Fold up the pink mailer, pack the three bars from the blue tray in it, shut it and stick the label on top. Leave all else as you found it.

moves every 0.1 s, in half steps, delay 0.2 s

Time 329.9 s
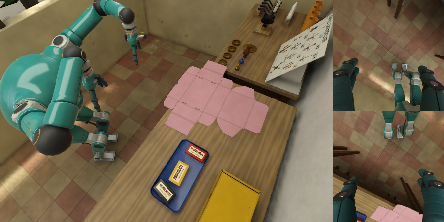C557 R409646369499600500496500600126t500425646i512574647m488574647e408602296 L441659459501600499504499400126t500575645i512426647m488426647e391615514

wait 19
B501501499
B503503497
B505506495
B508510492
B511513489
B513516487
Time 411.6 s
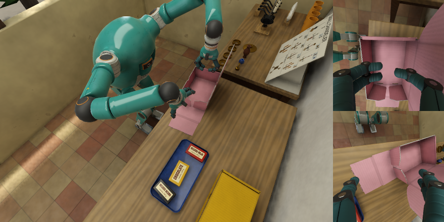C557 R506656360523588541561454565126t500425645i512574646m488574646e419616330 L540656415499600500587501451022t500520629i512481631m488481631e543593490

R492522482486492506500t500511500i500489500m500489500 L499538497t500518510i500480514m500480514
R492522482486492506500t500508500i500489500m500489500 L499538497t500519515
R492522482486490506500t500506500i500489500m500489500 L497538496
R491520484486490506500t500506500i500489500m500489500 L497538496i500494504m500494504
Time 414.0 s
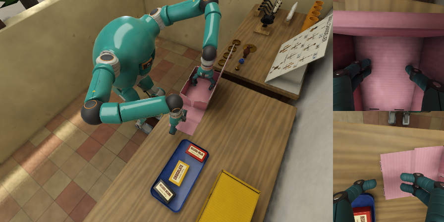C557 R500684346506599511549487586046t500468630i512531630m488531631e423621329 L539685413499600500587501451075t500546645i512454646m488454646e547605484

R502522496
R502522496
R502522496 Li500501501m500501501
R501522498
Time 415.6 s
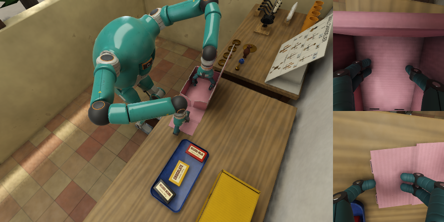C557 R504690349506599510547489587049t500465631i512531631m488531631e429623330 L539685413499600500587501451075t500547646i512454647m488454647e547605484

R504498505t500505500 Li500501500
R504490505
R504484505t500507498
R505478507499498502500
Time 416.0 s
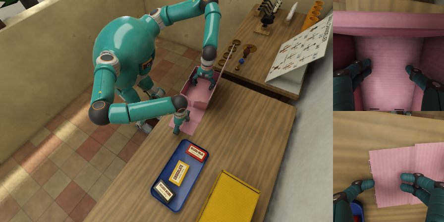C557 R504690349505599510547489588050t500464632i512531631m488531631e429622330 L539685413499600500587501451075t500547646i512454647m488454647e547605484

R508474511494498503500t500508497 Lt500500499
R510472515488500505500t500508497
R512472520485500508500t500509497
R514472525481500510500t500510497
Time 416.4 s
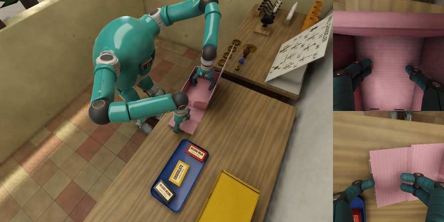C557 R504685350504600506547493588050t500464631i512531631m488531631e431620331 L539685413499600500587501451075t500547645i512454646m488454646e547605484

R516474529480500512500t500510496
R519478533480500512500t500511496 Lt500500501
R517482532483500511500t500511496 Li500502501
R505476512497498501500t500511497
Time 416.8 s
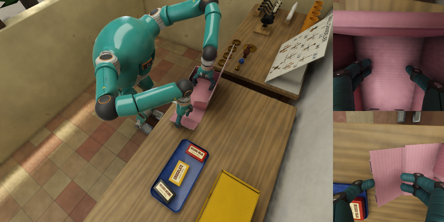C557 R506678353496600492547510588049t500465630i512531631m488531631e440617334 L539685413499600500587501451075t500547645i512454646m488454646e547606484

R491476484514498491500t500510498
R476506460524500488500t500502500 Lt500500501
R470542450527500487500t500495502e420518476 Lm500501501
R473564454525500486500t500493502
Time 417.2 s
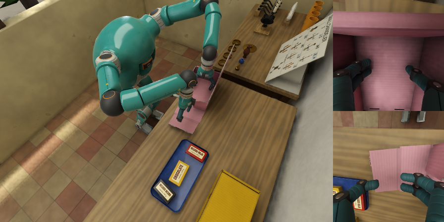C557 R506673353497600493546508588039t500475627i512531631m488531631e435617333 L539685413499600500587501451075t500547645i512454647m488455647e547605484

R481564472525500486500
R502546513522500489500
R522524544516500491500
R520510538509500496500
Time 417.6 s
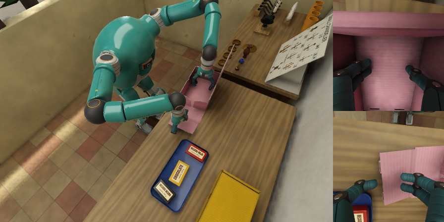C557 R501686346507599513546486587045t500469629i512531631m488531631e424622329 L539685413499600500587501451075t500547646i512454647m488455647e547605484

hold
R510502512t500509499 Li500502500
R508502511t500511499
R506496510t500513498
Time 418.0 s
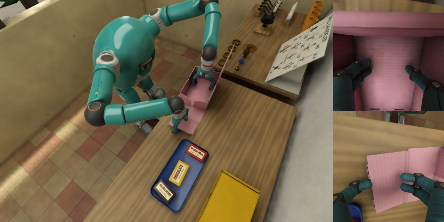C557 R503688351509598517546480586054t500460630i512531631m488531631e425623329 L539685413499600500587501451075t500547646i512454647m488454647e547605484

R505464503500500500500t500514498 Lt500500499
R503438495496500503500t500515497
R499468477491500504500t500513497
R494514460487500507500 Lt500499500
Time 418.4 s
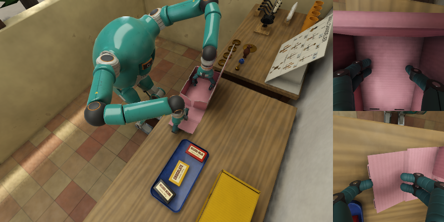C557 R503683351509598517546481586047t500466630i512531631m488531631e425621330 L539685413499600500587501451075t500547645i512455647m488455647e547605484

R494546469t500499500e503506499
R499556488t500494502 L500518500499500497500t500499501
R501546498t500493502
R500532500 Lm500500501
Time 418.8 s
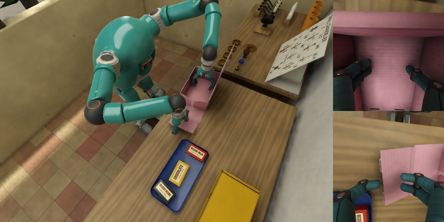C557 R502686345506599511547487587040t500474628i512531631m488531631e425622330 L539685413498600500587501451075t500547645i512455647m488455647e547605484

R501516498
R501512498t500498501
Li500501500
Rt500497502
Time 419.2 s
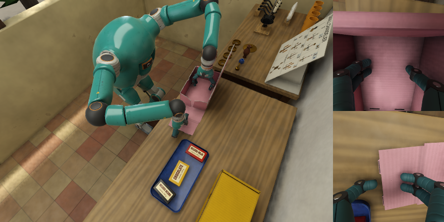C557 R502691345506599511547488588044t500470628i512531630m488531631e426623329 L539685413499600500587501451075t500547646i512455647m488455647e547605484

Rt500497503
hold
R500510500t500496503
R507506508t500496504
R511502517
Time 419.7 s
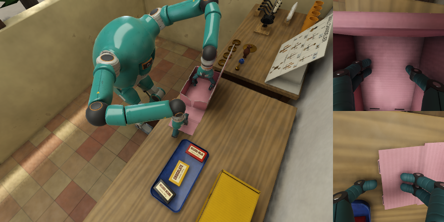C557 R502691346506599510547488588044t500469628i512531630m488531631e426623329 L539685413499600500587501451075t500547646i512455646m488455647e547605484

R513502523 Lt500498500
R512504520
R508506511
R504504505t500501501
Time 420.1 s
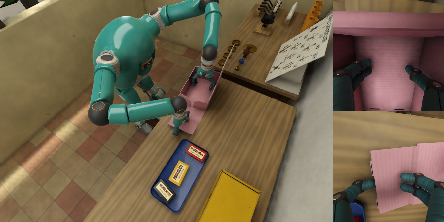C557 R504690349506599510547488588048t500465631i512531630m488531631e429623330 L539685413499600500587501451075t500547645i512454646m488454647e547605484

R501502503t500502501
R502498501t500502500
R502490501t500502500 Li500502501
R502482501500500500500t500502499
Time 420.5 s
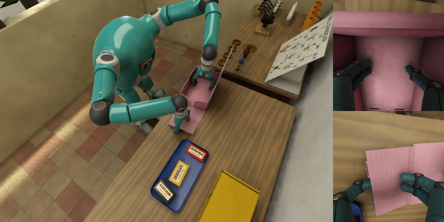C557 R504690350506599511547488588047t500466631i512531631m488531631e429623330 L539685413499600500587501451075t500546645i512454646m488454647e547605484

R502478501497500501500t500501499
R504476505494500503500
R507474508487500507500t500500499
R510474512484500509500e536478513 Lt500499500
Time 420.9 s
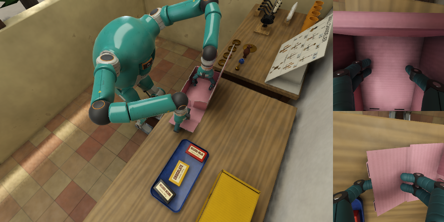C557 R505685351505600508547490588046t500468630i512531631m488531631e430622330 L539685413499600500587501451075t500546645i512454647m488454647e547605484

R511476517480500512500
R512476520477500513500
R515478524477500513500
R513480523481500510500t500501499
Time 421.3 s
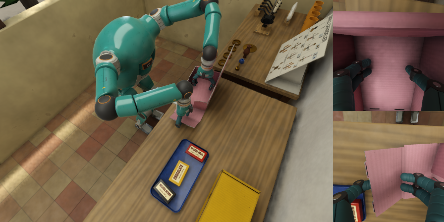C557 R507679354497600493547507588046t500467630i512531631m488531631e438617334 L539685413499600500587501451075t500546645i512454647m488454647e547605484

R501472503497500501500
R487470477514500494500
R473502456524500488500 Lm500501500
R468542449528500486500 Lt500499501
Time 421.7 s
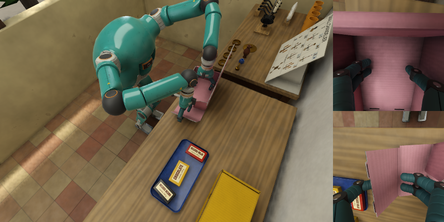C557 R507673354495599491547511588046t500468629i512531631m488531631e440615335 L539685413499600500587501451075t500546645i512454647m488454647e547605484

R472564455525500486500 Li500502500
R481566472523500487500e446524487
R503548511522500489500t500500501e480516494
R522526544518500492500e505512498
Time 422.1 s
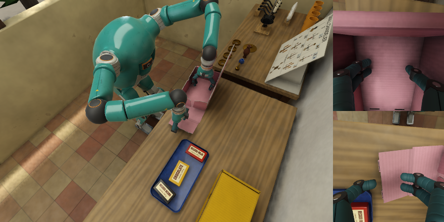C557 R501685346505599510547489588046t500468629i512531631m488531631e425621330 L539685413499600500587501451075t500547646i512454646m488454646e547605484

R521510536510500494500 Lt500499500
R510504515
hold
R501502498
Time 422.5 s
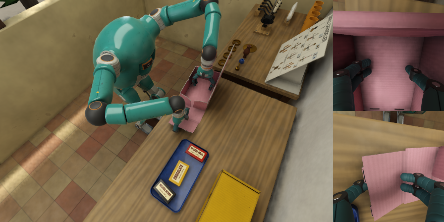C557 R504688353510598518546479586046t500468630i512531631m488531631e426623330 L539685413499600500587500451075t500546646i512454646m488454646e547605484

Lm500501501
hold
hold
R501502498 Li500503501
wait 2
R503496499503500499500t500503500i500495500m500495500
R503488499506500497500
R501486498509500496500t500505500i500495500m500495500
R501486498509500496500t500505499i500495500m500495500 Lm500501501
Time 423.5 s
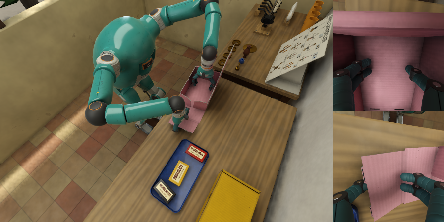C557 R504687353511597520546478586042t500469630i512529631m488529631e425623329 L539685413499600500587501451075t500546646i512454647m488454646e547605484

R503486499509500496500t500505499i500495500m500495500 Lt500500499
R503486499510500494500t500498500i500495500m500495500
R503486499510498494500t500497500i500495500m500495500
R502488501509500496500i500495500m500495500
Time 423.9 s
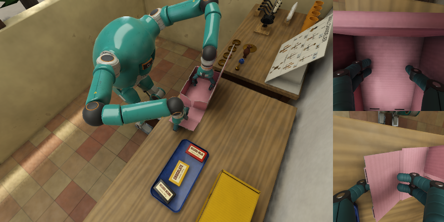C557 R504684353514595526545470584031t500474629i512523630m488523630e422622329 L539685413499600500587501451075t500547645i512455647m488455647e547606484

R502488501509500496500i500495500m500495500 Lt500499501
R502490501509500496500i500495500m500495500
R504490502509500496500i500495500m500495500 Li500502501m500500501
R503490504509500496500i500495500m500495500
